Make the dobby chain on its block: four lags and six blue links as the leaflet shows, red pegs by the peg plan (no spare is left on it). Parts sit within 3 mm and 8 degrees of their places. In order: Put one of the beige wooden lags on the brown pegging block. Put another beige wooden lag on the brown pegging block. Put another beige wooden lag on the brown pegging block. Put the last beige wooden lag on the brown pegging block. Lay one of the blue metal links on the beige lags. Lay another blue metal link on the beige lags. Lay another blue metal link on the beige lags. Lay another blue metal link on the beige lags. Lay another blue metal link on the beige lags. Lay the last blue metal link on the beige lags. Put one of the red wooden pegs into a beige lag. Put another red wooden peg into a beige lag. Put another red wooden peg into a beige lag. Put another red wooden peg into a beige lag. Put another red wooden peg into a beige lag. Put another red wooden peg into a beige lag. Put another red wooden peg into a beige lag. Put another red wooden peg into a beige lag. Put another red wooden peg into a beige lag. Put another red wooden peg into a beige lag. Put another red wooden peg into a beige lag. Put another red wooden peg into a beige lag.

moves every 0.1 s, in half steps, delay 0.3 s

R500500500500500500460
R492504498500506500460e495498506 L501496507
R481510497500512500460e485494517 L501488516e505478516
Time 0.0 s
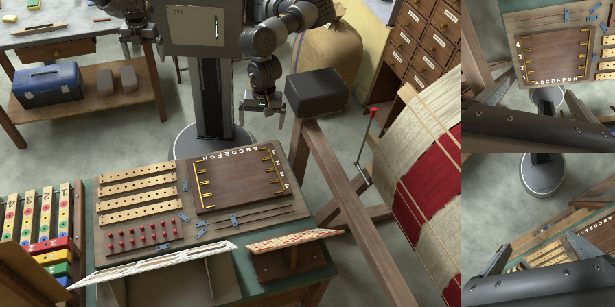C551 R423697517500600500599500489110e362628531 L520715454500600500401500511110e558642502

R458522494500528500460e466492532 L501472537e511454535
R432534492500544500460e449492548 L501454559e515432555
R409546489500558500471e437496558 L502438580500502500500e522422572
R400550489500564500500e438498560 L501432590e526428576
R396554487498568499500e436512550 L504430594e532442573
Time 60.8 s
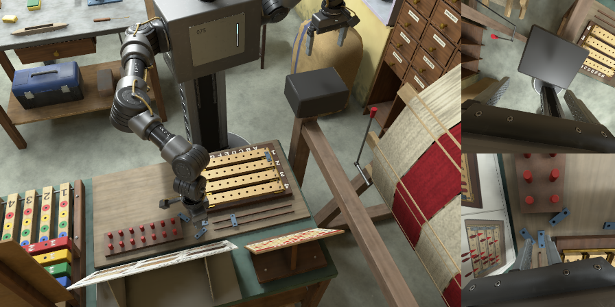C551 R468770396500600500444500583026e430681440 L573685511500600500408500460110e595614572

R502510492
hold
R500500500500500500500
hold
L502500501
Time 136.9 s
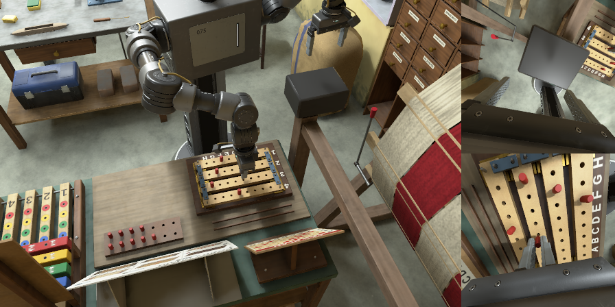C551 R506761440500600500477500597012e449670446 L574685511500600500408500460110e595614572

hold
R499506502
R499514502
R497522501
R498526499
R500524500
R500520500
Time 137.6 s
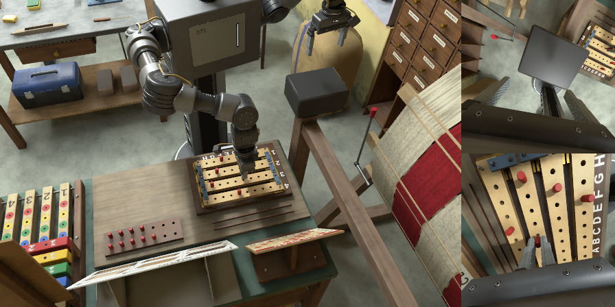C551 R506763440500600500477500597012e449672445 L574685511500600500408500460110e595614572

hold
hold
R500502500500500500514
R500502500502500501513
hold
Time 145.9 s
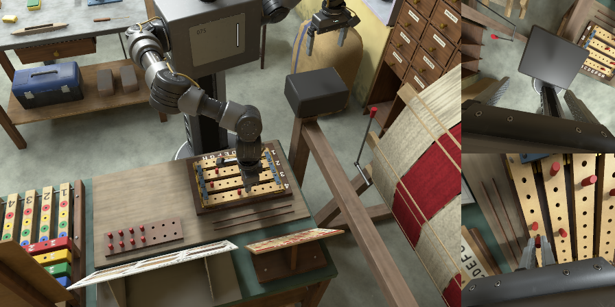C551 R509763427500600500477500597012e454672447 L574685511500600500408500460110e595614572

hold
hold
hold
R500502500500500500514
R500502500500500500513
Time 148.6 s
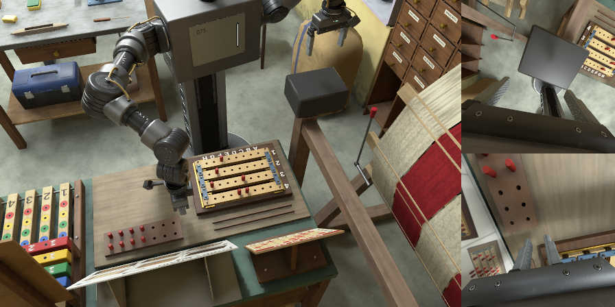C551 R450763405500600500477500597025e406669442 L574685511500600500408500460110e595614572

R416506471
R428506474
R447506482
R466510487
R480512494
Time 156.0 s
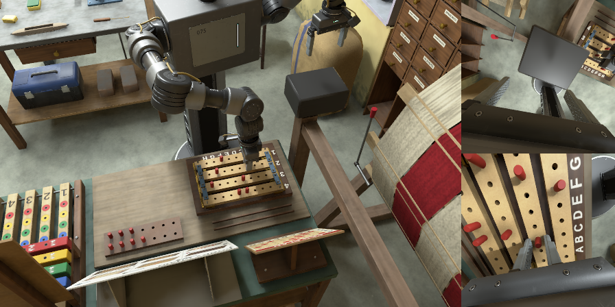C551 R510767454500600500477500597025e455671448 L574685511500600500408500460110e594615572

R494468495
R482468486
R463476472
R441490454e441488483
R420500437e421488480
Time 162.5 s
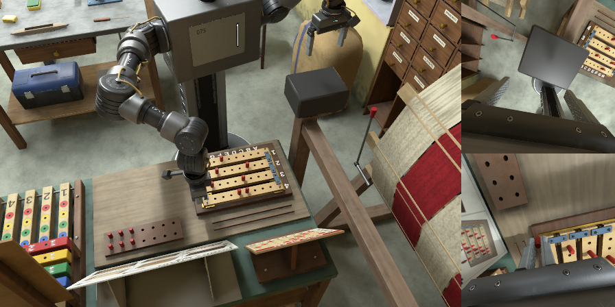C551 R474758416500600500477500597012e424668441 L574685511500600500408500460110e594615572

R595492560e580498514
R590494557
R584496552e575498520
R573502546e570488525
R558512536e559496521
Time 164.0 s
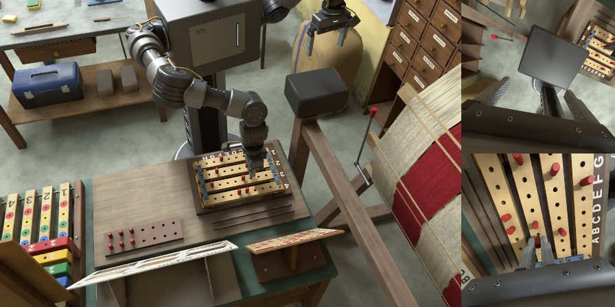C551 R513761442500600500477500597012e456668449 L574685511500600500408500460110e595614572

R497512501
R499520502
R500524500
R500524500
R500518500
R499510502
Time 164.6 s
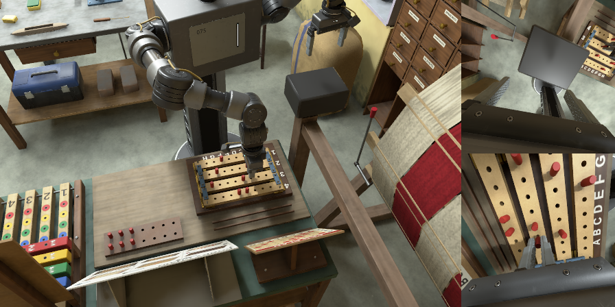C551 R513764442500600500477500597012e457670448 L574685511500600500408500460110e595614572

hold
hold
hold
R500500500500500500514
R500500500500500500513
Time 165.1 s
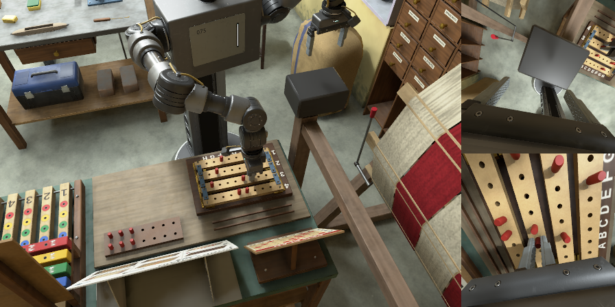C551 R513767442500600500477500597012e457672448 L574685511500600500408500460110e595614572

hold
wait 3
R500490500
R500470500
R493458496
R480460492
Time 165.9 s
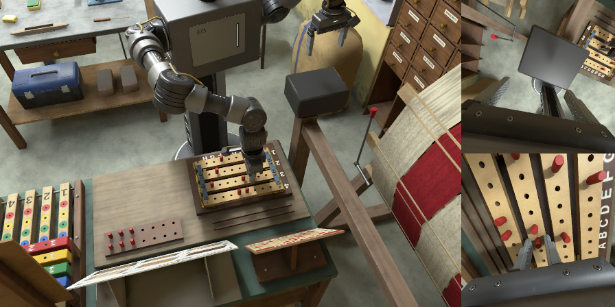C551 R513766442500600500477500597025e457672448 L574685511500600500408500460110e595614572

R456474480
R430490466
R408502455e417490478
R397506452e410492479
R393504450e408496482
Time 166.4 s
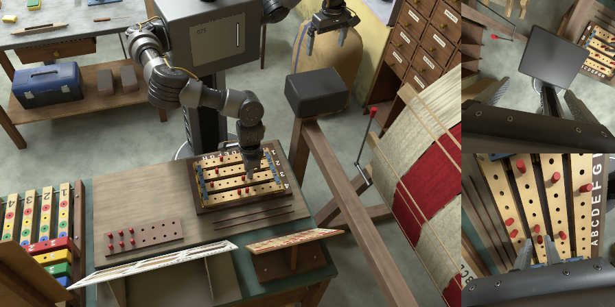C551 R507759439500600500477500597025e449667446 L574685511500600500408500460110e595614572

R393506450e408498487
R392506447
R391506449
R391506449
R391506449
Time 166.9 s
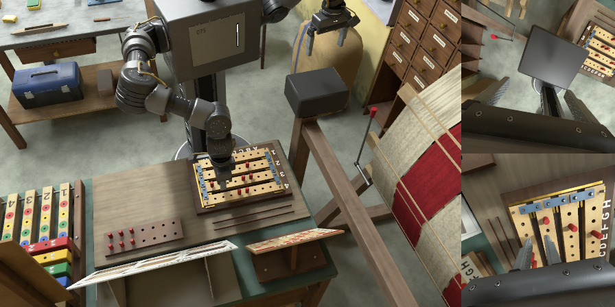C551 R483760427500600500477500597025e426666442 L574685511500600500408500460110e595614572

R394506448e427500506
R394506448e433500508
R394506448e431518507
R393506450
R393508450
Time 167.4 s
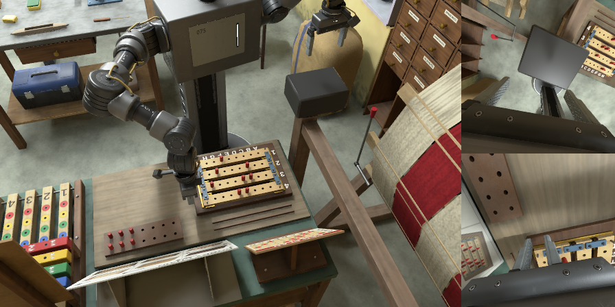C551 R456762414500600500477500597025e406666442 L574685511500600500408500460110e595614572

R395508451500498500500
R403506453
R414504458e468520506
R424504464
R438504473
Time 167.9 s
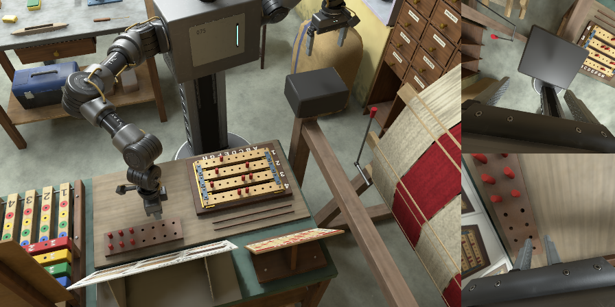C551 R431764401501600500476500597025e393671445 L573685511500600500408500460110e595615572

R453506478
R470510485499500502500
R484510492
hold
R500502500
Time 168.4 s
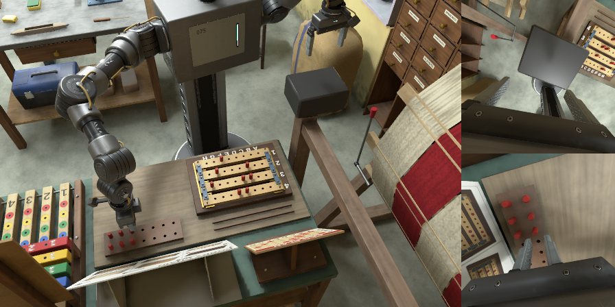C551 R415765394501600500476500597025e389674445 L573685511500600500408500460110e595614572

hold
hold
hold
R501504498
R501512498
R501522498
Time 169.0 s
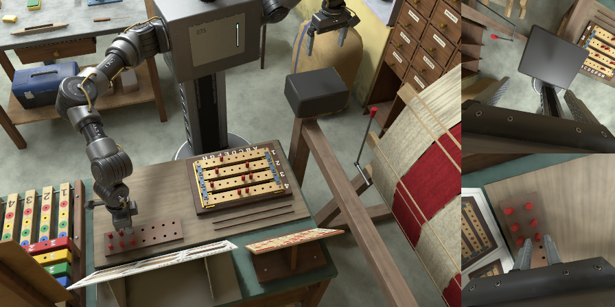C551 R414766393500600500476500597025e389675445 L574685511500600500408500460110e595614572

R500530500
R500526500e499524497
R500516500e496522498
hold
R499502502
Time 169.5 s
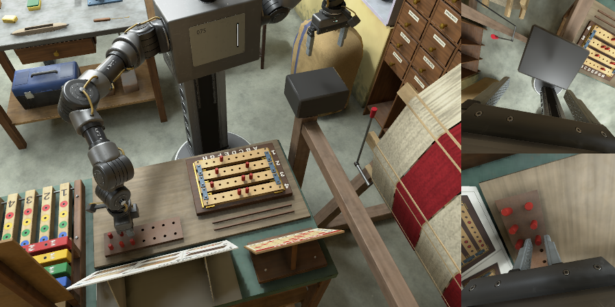C551 R414771393500600500476500597025e390678444 L574685511500600500408500460110e595614572

hold
R502500501500500500482
hold
hold
hold
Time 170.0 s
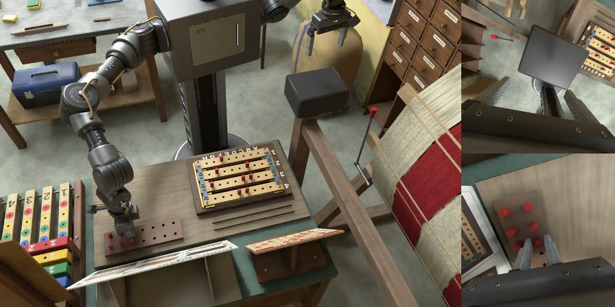C551 R414772393500600500476500597025e389680444 L574685511500600500408500460110e595614572

hold
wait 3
R500482500
R502466501
R512458508
R527464523
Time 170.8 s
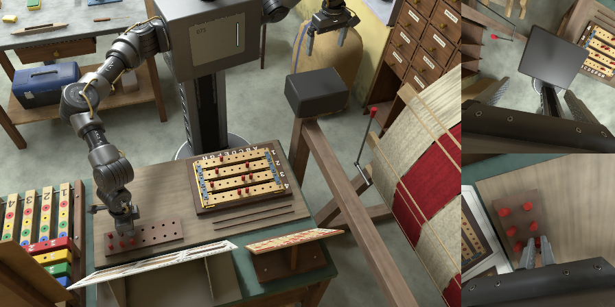C551 R414771393500600500476500597012e389680444 L574685511500600500408500460110e595614572

R552472540
R575480556
R591482567e512484499
R598484572e522482496
R597484574e534470495
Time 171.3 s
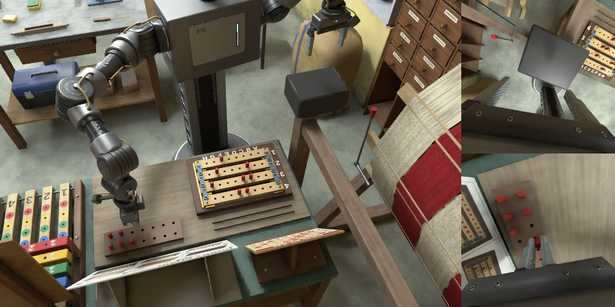C551 R423763400500600500476500597012e388675445 L574685511500600500408500460110e595614572

R599482573e542470492
R597484574e547478491
R599484573e557484489
R598486572e564482490
R599484573501502498500e575468494
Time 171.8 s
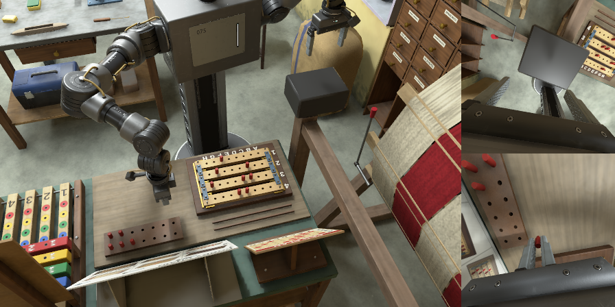C551 R447759417500600499476500597012e396669444 L574685511500600500408500460110e595614572

R597486574e581470496
R597488574e584476498
R599492573
R598496572
R598498572
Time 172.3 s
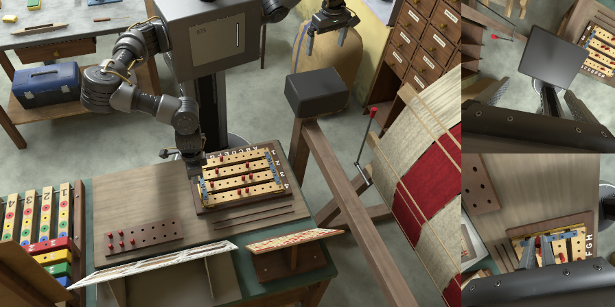C551 R470756435500600500477500597012e414663443 L574685511500600500408500460110e595614572

R599500575
R598502572
R592504570e602504521
R586508564e595504524
R575514556e584508525
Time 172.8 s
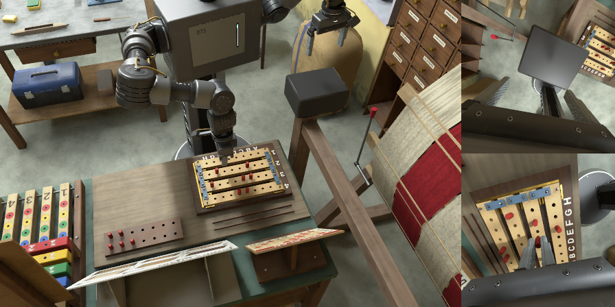C551 R494755453500600500477500597012e438664444 L574685511500600500408500460110e595614572

R559518546
R549516536
R534516526500500500500
R521516515
hold
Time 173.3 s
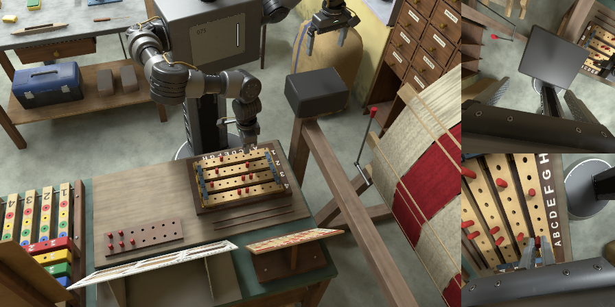C551 R512759467500600500477500597012e457666450 L574685511500600500408500460110e595614572

R504504502
R500500500
hold
hold
R498506499
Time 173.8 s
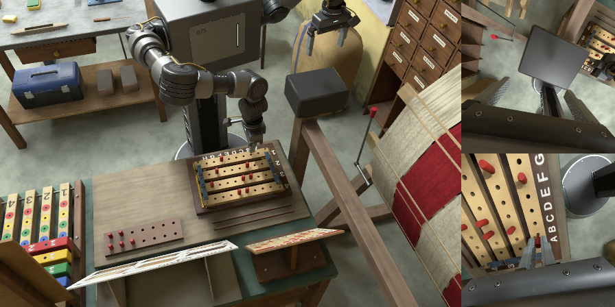C551 R514761469500600500477500597012e461668451 L574685511500600500408500460110e595614572

R498514499
R499522497
R501526498
R500524500
R499518502
R500510500
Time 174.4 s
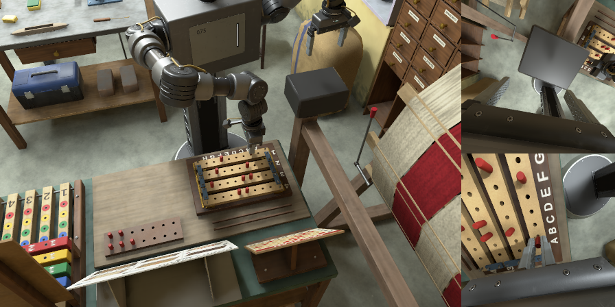C551 R514764468500600500477500597012e461670451 L574685511500600500408500460110e595614572

hold
R500502500
hold
hold
R500502500500500500515
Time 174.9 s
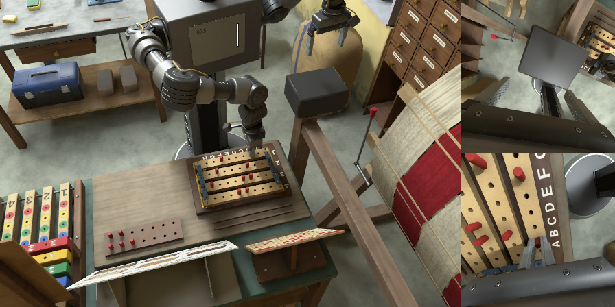C551 R514767468500600500477500597012e461672450 L574685511500600500408500460110e595614572

R500502500500500500513
hold
hold
R500496500
R500488500
R500478500
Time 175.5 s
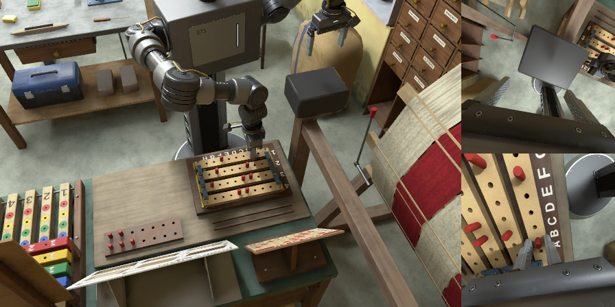C551 R514767468500600500477500597025e461672450 L574685511500600500408500460110e595614572

R500470500
R494468495
R480468486
R459476466
R435490447e431484476
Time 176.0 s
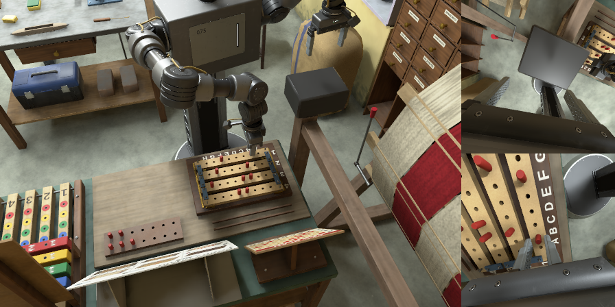C551 R514762468500600500477500597025e460669451 L574685511500600500408500460110e595614572

R417500429e414492471
R408504421e402496472
R404504419e400502476
R404504419e397498481
R406504420e405500487
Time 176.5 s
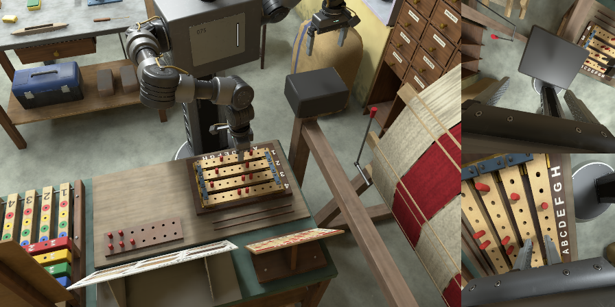C551 R498759455500600500477500597025e443666445 L574685511500600500408500460110e595614572

R405506418e405500492
R405506418
R405506418
R404506419
R404504419
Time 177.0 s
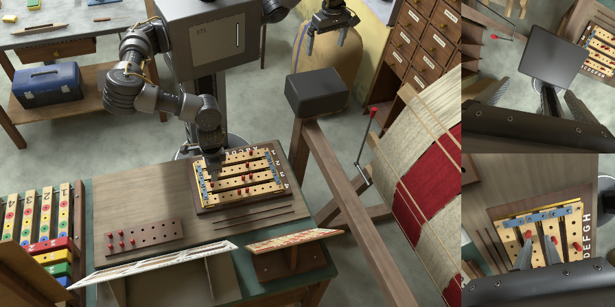C551 R475760435500600500477500597025e420666442 L574685511500600500408500460110e595614572

R404506419e440502507
R405506418
R407506419
R407506419
R407506419
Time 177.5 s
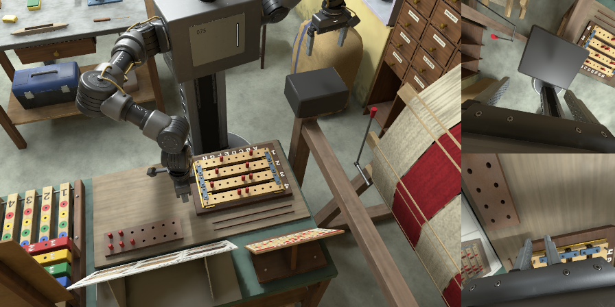C551 R452762415500600500477500597025e404668443 L574685511500600500408500460110e595614572

R406506420500498500500
R412506426
R418506431
R432504440
R444504451e513528493
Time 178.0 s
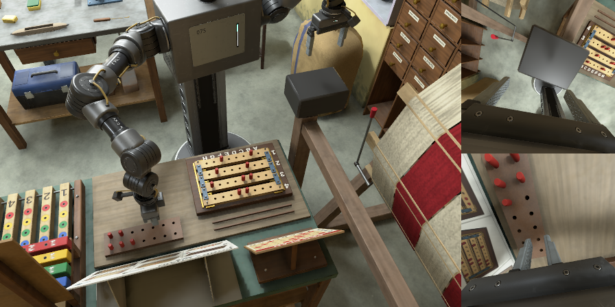C551 R428764394500600501476499597025e398671443 L574685511500600500408500460110e595614572

R458504463e513530493
R473510475
R487512486
hold
hold
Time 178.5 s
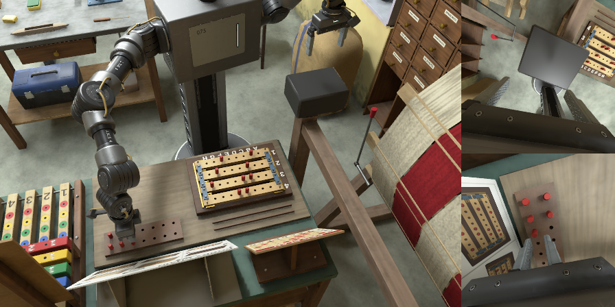C551 R417765384501600501476500597025e402677441 L574685511500600500408500460110e594615572

R500498500
hold
hold
hold
R500506500
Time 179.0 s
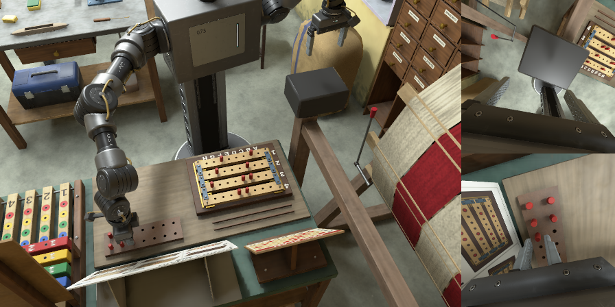C551 R416766383500600500476500597025e402678441 L574685511500600500408500460110e594615572

R503512499
R503524499
R501530498
R500526500
R500516500
hold
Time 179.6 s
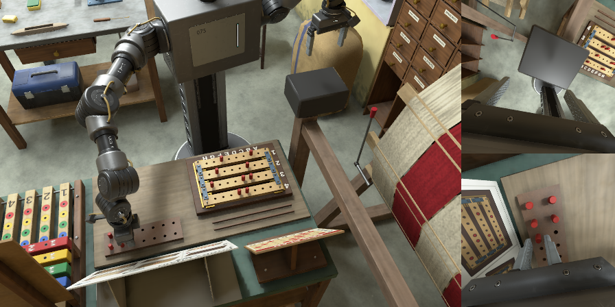C551 R417770383500600500476500597025e403681441 L574685511500600500408500460110e594615572

hold
hold
R500500500500500500482
hold
hold
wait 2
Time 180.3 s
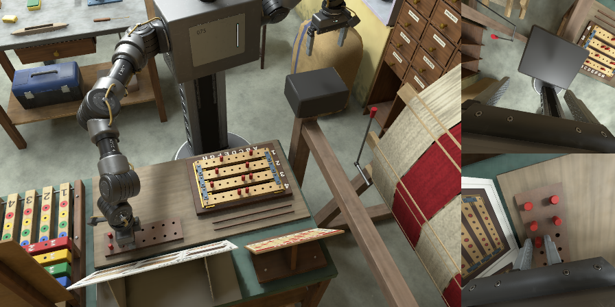C551 R417772383500600500476500597025e403682441 L574685511500600500408500460110e594615572

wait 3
R500482500
R501466503
R512458508
R528462521
R554472539
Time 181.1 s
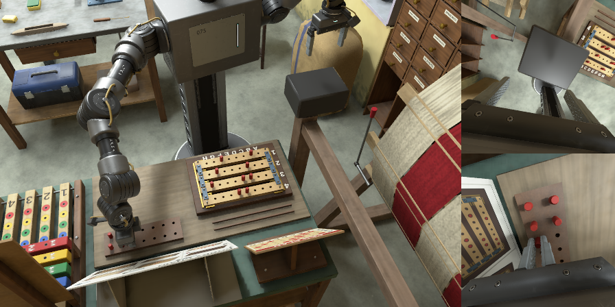C551 R417770383500600500476500597012e403681441 L574685511500600500408500460110e594615572

R576480557
R593484568500500500500
R597484570
R599484571
R600484572e530474498
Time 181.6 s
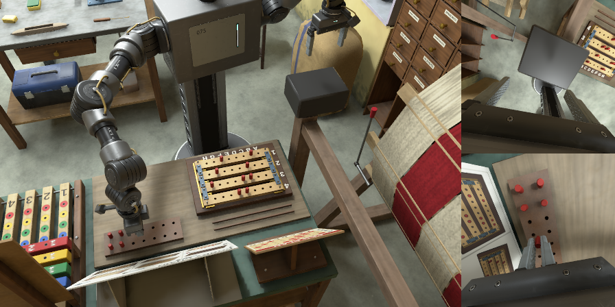C551 R428763392500600500476500597012e399675442 L574685511500600500408500460110e594615572

R599484571e542470497
R600484572e549476496
R602486573e554484496
R600484572e564474499
R599486571e572474501
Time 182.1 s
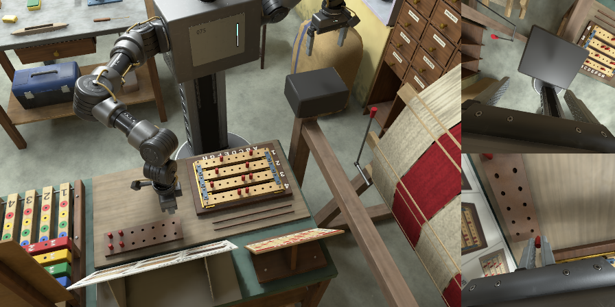C551 R452759409500600500476500597012e406670442 L574685511500600500408500460110e595614572

R599486571e573480502
R598492572e575492503
R598496572500502500500
R600498572
R600498569
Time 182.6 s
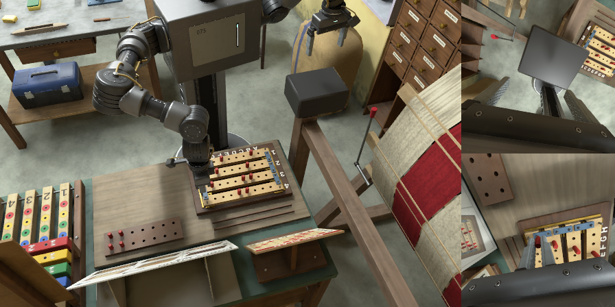C551 R476756426500600500476500597012e423665442 L574685511500600500408500460110e595614572

R599500571e593488521
R597500570e595480529
R587498563e588488529
R577500555e572498526
R560512544
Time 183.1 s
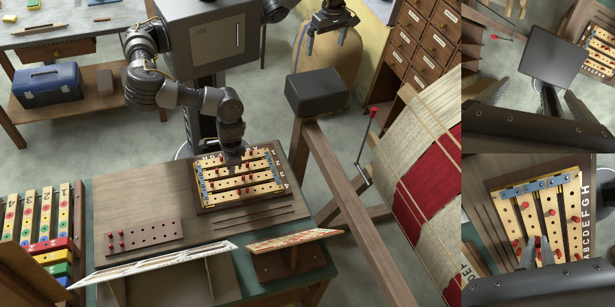C551 R500756444499600500477500597012e446663446 L574685511500600500408500460110e595614572

R544524532501500498500
R527528518
R513526509
R503516504
hold
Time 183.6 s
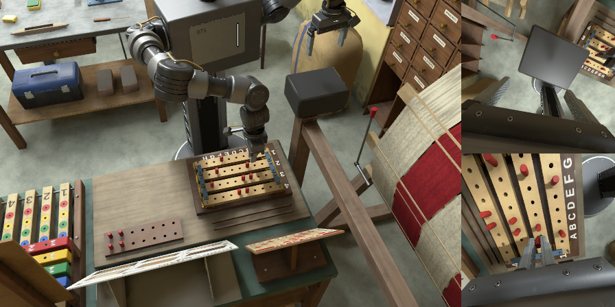C551 R516759456500600500477500597012e460666451 L574685511500600500408500460110e595614572

hold
R500500500
hold
hold
hold
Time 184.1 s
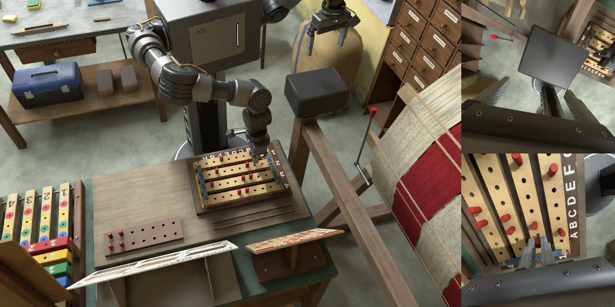C551 R517761456500600500477500597012e460668451 L574685511500600500408500460110e595614572

R500506500
R500512500
R500522500
R501526498
R501524498
R500518500
R500510500
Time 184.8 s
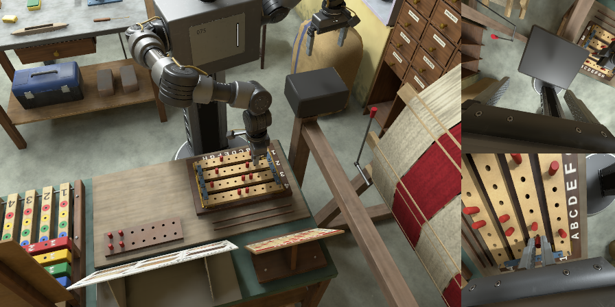C551 R517764456500600500477500597012e461670451 L574685511500600500408500460110e595614572

hold
hold
hold
R500502500500500500515
R500502500500500500513
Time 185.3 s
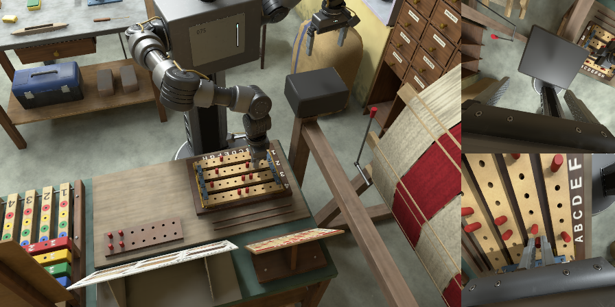C551 R517767456500600500477500597012e461672450 L574685511500600500408500460110e595614572

hold
hold
hold
R499492502
R499484502
R500474500
